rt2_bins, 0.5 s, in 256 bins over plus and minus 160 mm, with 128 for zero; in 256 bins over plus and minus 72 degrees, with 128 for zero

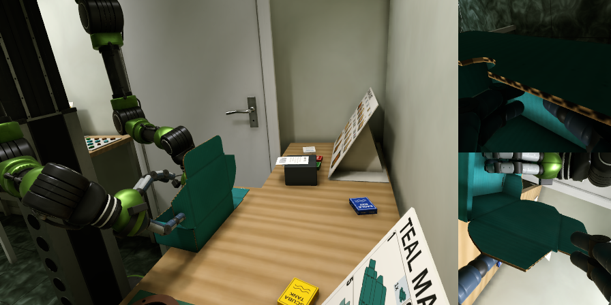R 522 -145 973, 19 96 -21, -36 27 89, 76, tips 0 -47 145, 12 46 147, -12 46 147. L 468 1 827, 21 -56 -80, 21 83 -53, 18, tips 0 18 145, 12 -18 147, -12 -18 147. Base. Camera 895 -592 1247, -41 86 -31, 91 39 -13

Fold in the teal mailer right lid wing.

0 101 159 129 128 128 128 101 128 128 128 128 128 128 128 128 128 128 128 128 128 128 128 150 128 128 128 128 128 128 128 128 128 128 128 128
